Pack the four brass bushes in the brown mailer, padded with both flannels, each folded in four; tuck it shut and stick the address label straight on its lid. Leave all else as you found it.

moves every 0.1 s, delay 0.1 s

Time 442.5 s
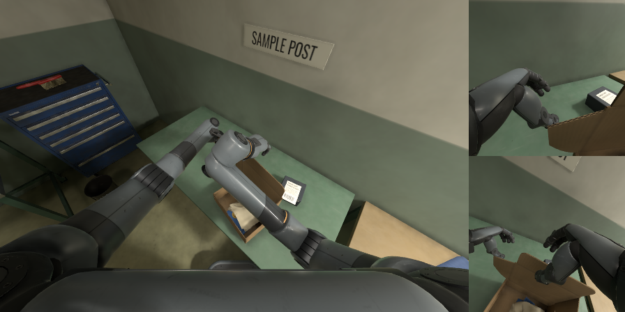C552 R518619343500598522578486561055t517511623i527583625m506583624r484583621e554621263 L513659381554580473437518425055t516489623i527417625m506417624r484417621e448595297 E500552

hold
R500500499
hold
R499500500
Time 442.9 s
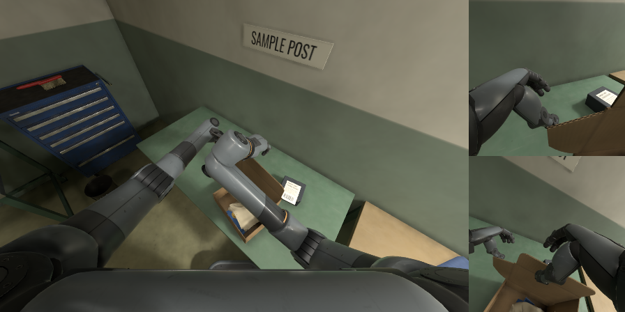C552 R518619343500598522578487561055t517511623i527583625m506583624r484583621e553621263 L512659381554580473437517425055t516489623i527417625m506417624r484417621e447596297 E500552

hold
R500500499
hold
hold
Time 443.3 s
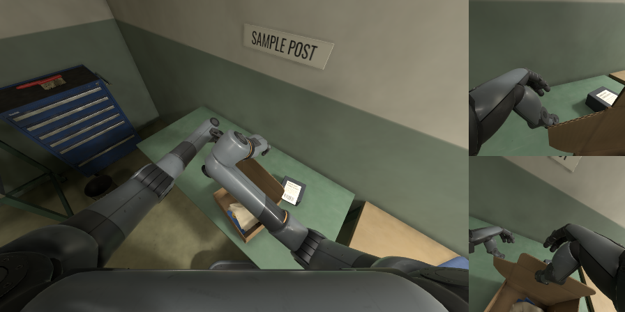C552 R518619343500598522578487561055t517511623i527583625m506583624r484583621e554621263 L513659381554580473437517425055t516489623i527417625m506417624r484417621e447595297 E500552

R500506502t500502500i500498500m500498500r500498500
R501512504t500504500m500499500r500495500
R502517505t501511500i500495500m500497500
R502519506499501501500t500504500m500496500
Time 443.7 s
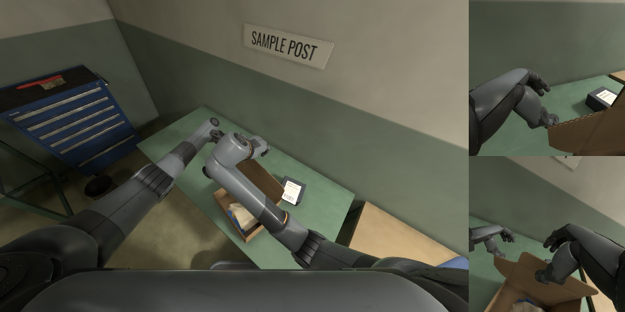C552 R518622344500598522578487561052t517513623i527581625m506582624r484581621e554622262 L513659381554580473437517425055t516489623i527417625m506417624r484417621e448595297 E500552

R501520506499501502500t500504500i500495500m500495500r500495500
R501520506t500503500i499495500m500495500r500495500
R501518505t500503500i499494500m500495500r500495500
R501514503500500501500t500503500m500495500r500496500
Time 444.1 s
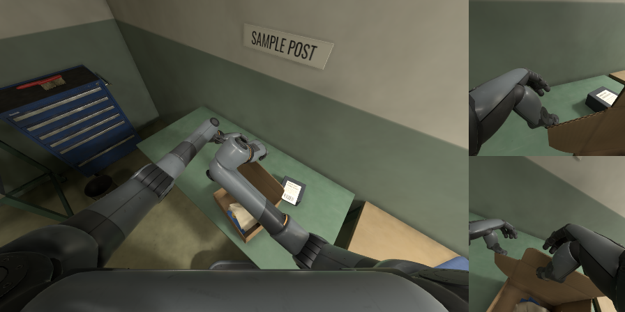C552 R519631346498598521579489560041t517519623i526576625m506577624r485575621e555622260 L513659381554580473437517425055t516489623i527417625m506417624r484417621e447595297 E500552

R501508502t500501500m500499500
Rt500508499i500495499m500498500
Rt500499500i500499500m500499500
Rt500505499i500495499m500497499r501494500
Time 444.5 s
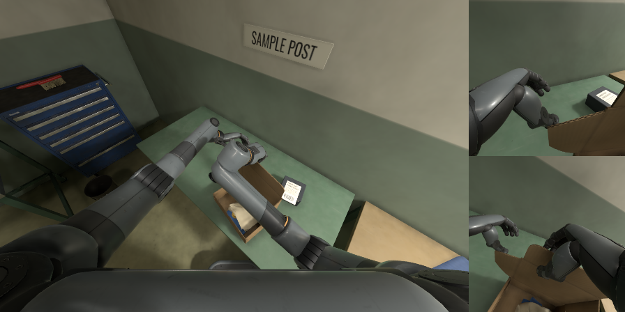C552 R519635348498598521579489560033t517522623i526571625m506573625r485571621e555623259 L512659381554580473437517425055t516489623i527417625m506417624r484417621e447595297 E500552

Rt500499501i500499500m500498500r500498500
Rt500503500i500495500m500496500r500495500
Rt500502501m500496501r500495500
Rt500504500i500496500m500496500
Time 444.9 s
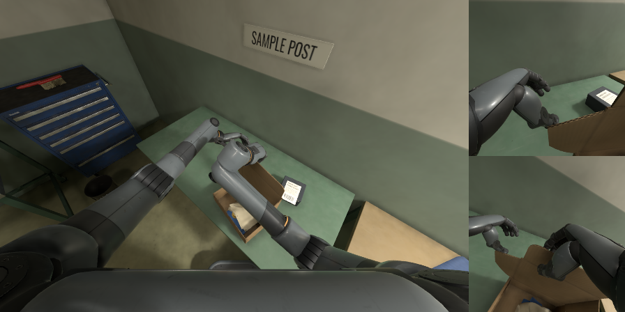C552 R519634348498598521579489560028t517525623i525567624m506570624r486568621e555623259 L513659381554580473437517425055t516489623i527417625m506417624r484417621e447595297 E500552

Rt500504500i500495500m500495500r500495500
Rt500504500m500495500r500495500
Rt500504500i500495500m500495500r500495500
Rt500504500i500495500m500495500r500495500
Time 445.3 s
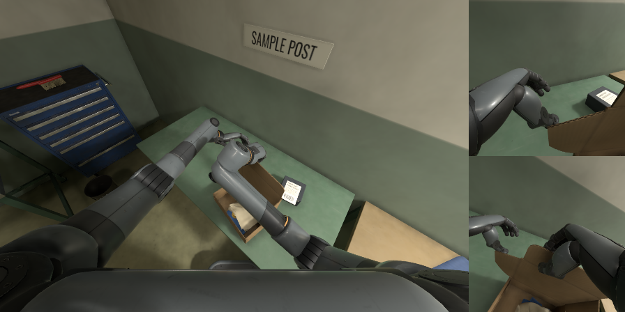C552 R519634348498598521579489560017t517529623i525562625m506564625r486561621e555623259 L513659381554580473437517425055t516489623i527417625m506417624r484417621e447595297 E500552

Rt500504500i500495500m500495500r500495500
Rt500504500i500495500m500495500r500495500
Rt500504500i500495500m500495500r500495500
Rt499504500i500495500m500495500
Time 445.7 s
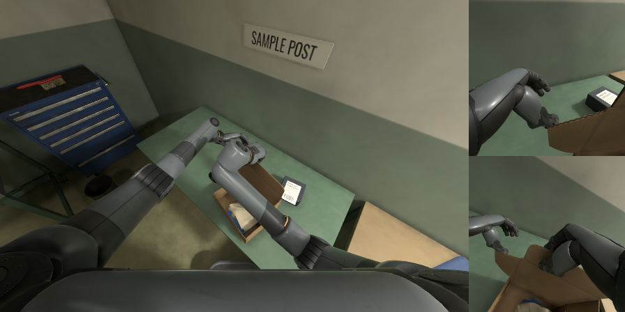C552 R519634348498598521579489560007t517534624i524556625m506558625r487555621e555623259 L513659381554580473437517425055t516489623i527417625m506417624r484417621e447595297 E500552

Rt499504500m500495500
Rt500504499i500497499m500499499
Rt501511496i499494497m500498498r500497499
Rt502518492i499490495m500497497r500496498
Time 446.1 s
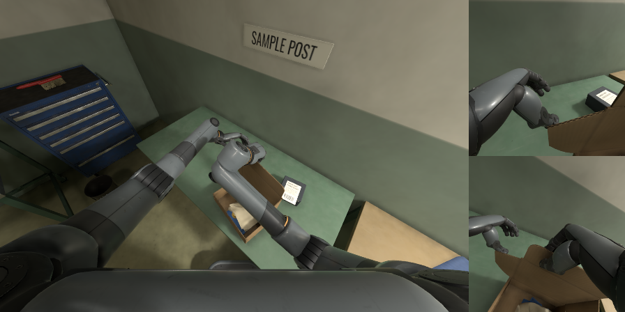C552 R519634348498598521579489560000t517536624i524553625m506553625r487553622e555623259 L513659381554580473437517425055t516489623i527417625m506417624r484417621e447596297 E500552

Rt503520492i499489495m500496498
Ri499488495m500496498r500496498
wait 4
R500499499
hold
hold
hold
L499500499t500502500i500499500m500499500r500499500
L498501498499501500500
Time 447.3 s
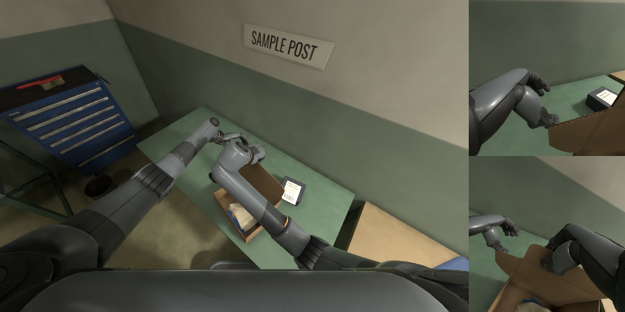C552 R519634347498598521579489560000t517538623i524552624m506553623r487552621e555623259 L513659381554580473437517425055t516489623i527417625m506417624r484417621e447595297 E500552

L496501497i500499500
L496501496m500499500r500499500
L495502496
L495502496499501499500t501501500
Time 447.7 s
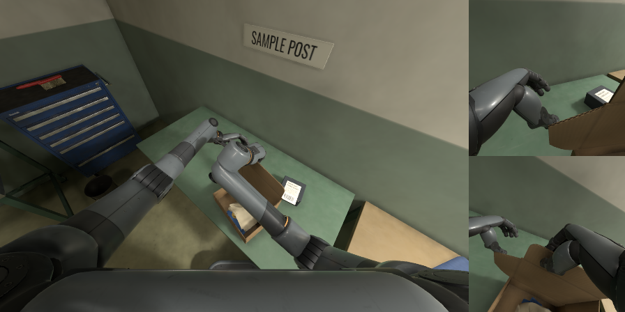C552 R519634347498598521579489560000t517538623i524552624m506553623r487552621e555623259 L511659380554580472436517425057t516490623i527417625m506416624r484416621e446596296 E500552

L496501496
R501499500 L496501496500501500500
L496502496499501500500
L496501496
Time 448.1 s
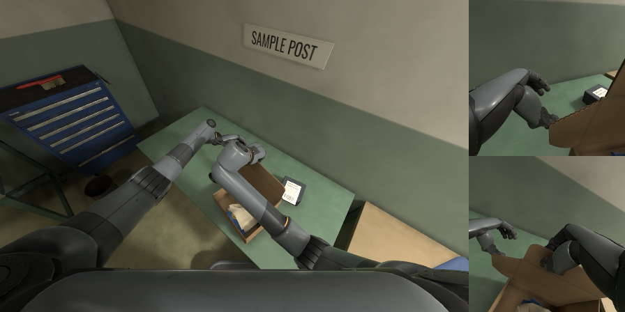C552 R519634347497598521579489560000t517538623i524552624m506553623r487552621e555623259 L509660378554579471435517426058t517490624i527417625m506416624r484416621e445597296 E500552

L496500496499501499500
L495501496499501499500
L495501496498501500500
L496500496498501500500
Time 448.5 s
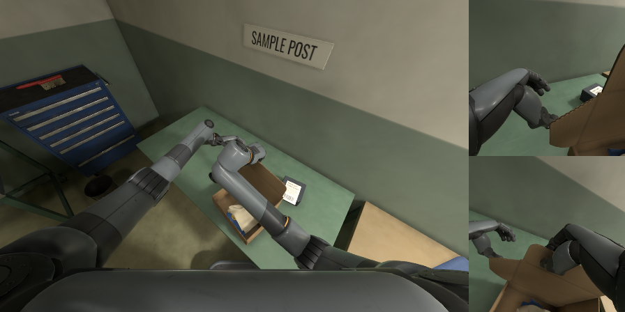C552 R519634347497598521579489560000t517538623i524551624m506553623r487553621e556623259 L508660377554578468434516426058t517490624i527417625m506416624r484416621e444597295 E500552

L496500496499501499500
L495500496499501499500t499501500
L495500496498501499500
L497500496498501499500
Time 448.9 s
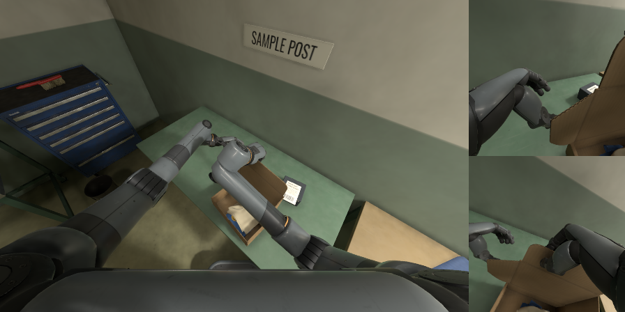C552 R519634347497598521579489561000t517538623i524551624m506553623r487553621e555623259 L506661375554577465433514427057t517490624i527417625m506416624r484416621e443598295 E500552

L497500495499501500500
L497501494499501500500t500502500
L497501494498501500500
L498501495498501499500
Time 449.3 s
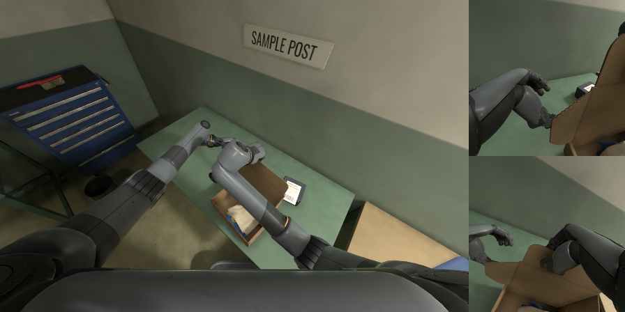C552 R519634347497598521579489561000t516537623i524551624m506553624r487554622e556623259 L504661373554576463432513428057t517490624i527417625m506416624r484416621e441599294 E500552

Rt504519493i499490496m500496499r500493497 L498501495499501499500t500503500
L498500495499501499500
L497501494498501500500
L497501494498501500500
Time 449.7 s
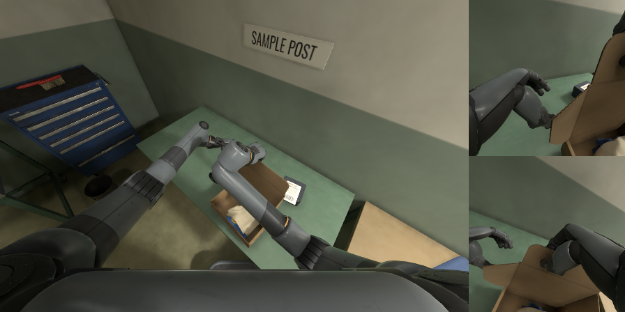C552 R519634347497598521579489561000t516537623i524551624m506553624r487554622e556623259 L503661371554574460431512429058t516490624i527417625m506416624r484416621e440599294 E500552

L498501494499501499500
L499501494498501499500
L500500494
L500500494498501499500t501503500
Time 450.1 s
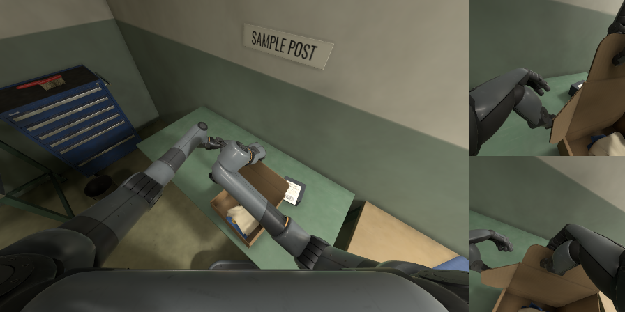C552 R519634347497598521579489561000t516537623i524551624m506553624r487554622e556623259 L502661369554573457430510430058t516490624i527417625m506416624r484416621e440600293 E500552

L500501494498501499500t501502500
Rt505520492i499491496 L501501494498501499500
L501501493498501499500t502503500
L501501493498501500500
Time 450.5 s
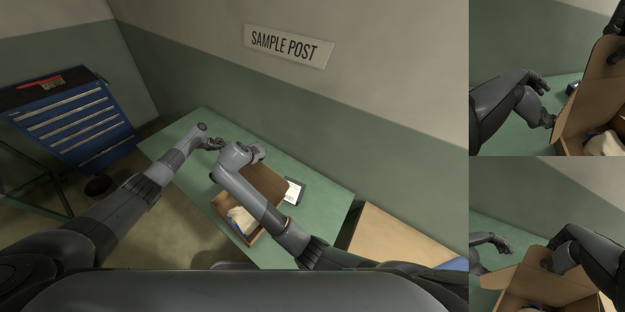C552 R519634347497598521579489561000t516537623i524551624m506553624r487554622e556623259 L502662367554571454429509430058t516490624i527417625m506416624r484416621e439600293 E500552

L501501493498501500500
L501501494498501499500
L502501494498501499500
L503501494498501499500
